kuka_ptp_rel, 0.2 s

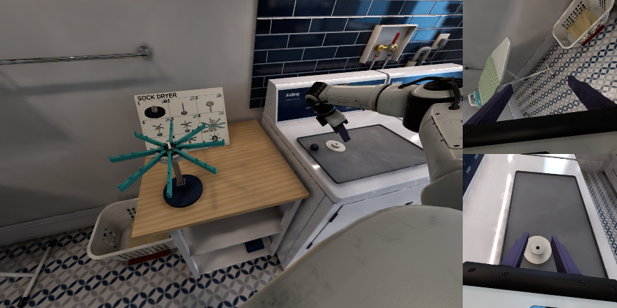R joints 99 67 -120 60 -118 87 112, 396 -750 71, -28 -64 -72, -91 41 0, 52. L joints -17 54 60 129 -118 97 -50, 382 538 209, 68 20 -71, -51 -56 -65, 128. Torso joints 403. Base. Camera 141 -44 483, 64 -39 -67, -52 -85 0

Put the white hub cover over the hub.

R: PTP_REL {A1 -2.45, A2 -0.78, A3 0.06, A4 -1.07, A5 0.64, A6 -1.82, A7 1.05}
L: PTP_REL {A1 0.01, A2 0.07, A3 -0.07, A4 0.00, A5 -0.02, A6 -0.01, A7 0.08}
